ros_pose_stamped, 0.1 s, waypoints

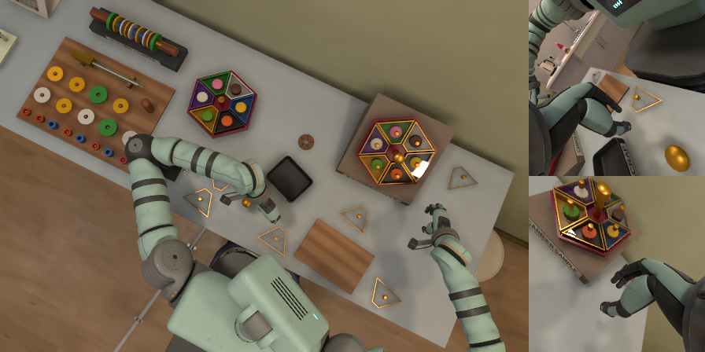R 531 -333 126, 0 0 -100, 100 10 0, 37, tips 13 15 104, 20 63 105, 5 64 105. L 340 78 114, 0 0 -100, 32 95 0, 12, tips 13 -22 105, 13 -56 106, 6 -37 62. Base. Camera 256 75 1279, 15 5 -99, 46 -89 2
right_pose: {position: {x: 0.5309, y: -0.3330, z: 0.1264}, orientation: {x: -0.671, y: -0.742, z: 0.000, w: 0.001}}
right_gripper: {position: 0.0365}
right_thumb: {thumb_x: 0.0128, thumb_y: 0.0145, thumb_z: 0.1041}
right_index: {index_x: 0.0199, index_y: 0.0633, index_z: 0.1052}
right_middle: {middle_x: 0.0051, middle_y: 0.0640, middle_z: 0.1055}
left_pose: {position: {x: 0.3401, y: 0.0778, z: 0.1137}, orientation: {x: 0.162, y: 0.987, z: -0.001, w: 0.001}}
left_gripper: {position: 0.0120}
left_thumb: {thumb_x: 0.0127, thumb_y: -0.0221, thumb_z: 0.1048}
left_index: {index_x: 0.0127, index_y: -0.0564, index_z: 0.1056}
left_middle: {middle_x: 0.0056, middle_y: -0.0370, middle_z: 0.0622}
base: {forward: 0.0000, left: 0.0000, turn_left: 0.000}

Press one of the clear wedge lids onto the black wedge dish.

right_pose: {position: {x: 0.5309, y: -0.3332, z: 0.1264}, orientation: {x: -0.675, y: -0.738, z: 0.000, w: 0.004}}
right_gripper: {position: 0.0370}
right_thumb: {thumb_x: 0.0127, thumb_y: 0.0145, thumb_z: 0.1040}
right_index: {index_x: 0.0199, index_y: 0.0636, index_z: 0.1051}
right_middle: {middle_x: 0.0050, middle_y: 0.0647, middle_z: 0.1052}
left_pose: {position: {x: 0.2933, y: 0.0216, z: 0.0886}, orientation: {x: 0.330, y: 0.944, z: -0.002, w: -0.001}}
left_gripper: {position: 0.0121}
left_thumb: {thumb_x: 0.0128, thumb_y: -0.0219, thumb_z: 0.1050}
left_index: {index_x: 0.0127, index_y: -0.0564, index_z: 0.1057}
left_middle: {middle_x: 0.0055, middle_y: -0.0362, middle_z: 0.0617}
base: {forward: 0.0002, left: -0.0004, turn_left: 0.000}
